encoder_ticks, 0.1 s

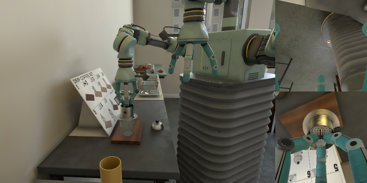R joints 106 20 -109 92 -103 91 -146, 516 -70 163, 1 0 -100, 99 13 1, 12, tips 0 -14 146, 12 7 146, -12 7 146. L joints 115 39 -87 119 -104 119 -38, 385 158 305, 0 0 -100, 18 -98 0, 142, tips 0 82 147, 71 -41 147, -71 -41 147. Torso joints 345. Base. Camera 765 571 386, -41 -88 -25, -90 43 -2
3256,2272,812,3098,882,3087,387,12,0,-14,146,12,7,146,-12,7,146,3359,2496,1055,3401,861,3402,1611,142,0,82,147,71,-41,147,-71,-41,147,345,0,0,2048

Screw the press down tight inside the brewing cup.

3236,2277,836,3097,852,3113,703,0,0,-2,140,-3,-2,137,2,-1,137,3359,2496,1054,3399,861,3402,1610,142,0,82,147,71,-41,147,-71,-41,147,345,0,0,2048
